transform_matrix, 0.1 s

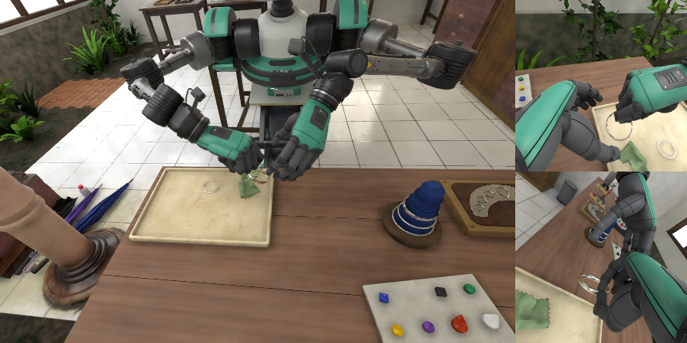R 579 -60 137, 8 21 -97, 7 97 22, 0, tips 16 39 106, 20 51 108, 7 45 66, -10 42 58, -21 41 53. L 570 1 181, -3 -64 -77, -100 -2 5, 79, tips 15 0 124, 21 -94 125, 4 -94 125, -13 -95 121, -28 -93 107. Base. Camera 951 39 515, -70 -14 -70, -11 99 -9
right matrix: -0.994 0.072 0.079 0.579 0.088 0.973 0.213 -0.060 -0.062 0.219 -0.974 0.137; gripper: 0.000; thumb: 0.016 0.039 0.106; index: 0.020 0.051 0.108; middle: 0.007 0.045 0.066; ring: -0.010 0.042 0.058; little: -0.021 0.041 0.053
left matrix: 0.046 -0.998 -0.030 0.570 -0.768 -0.016 -0.640 0.001 0.639 0.053 -0.767 0.181; gripper: 0.079; thumb: 0.015 0.000 0.124; index: 0.021 -0.094 0.125; middle: 0.004 -0.094 0.125; ring: -0.013 -0.095 0.121; little: -0.028 -0.093 0.107
base: 0.000 0.000 0.000

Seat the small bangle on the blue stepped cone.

right matrix: -0.995 0.075 0.066 0.579 0.089 0.968 0.234 -0.060 -0.046 0.239 -0.970 0.136; thumb: 0.018 0.042 0.105; index: 0.020 0.048 0.105
left matrix: 0.046 -0.998 -0.030 0.570 -0.765 -0.015 -0.644 0.002 0.643 0.053 -0.764 0.181; middle: 0.003 -0.094 0.125
